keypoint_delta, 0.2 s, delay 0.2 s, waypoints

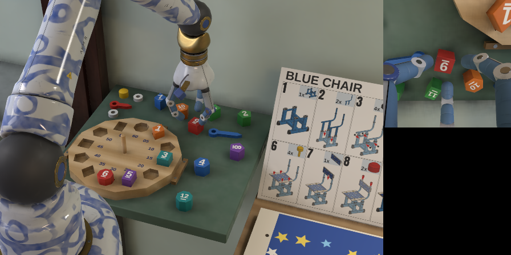R 2 884 1182, 0 100 0, -65 -1 76, 42, tips 0 -29 147, 26 15 147, -25 15 147. Base. Camera 935, 0 62 79, 100 0 0

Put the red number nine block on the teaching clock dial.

R502511499497501505503501498t500500500i500500500m501499500 B500500500
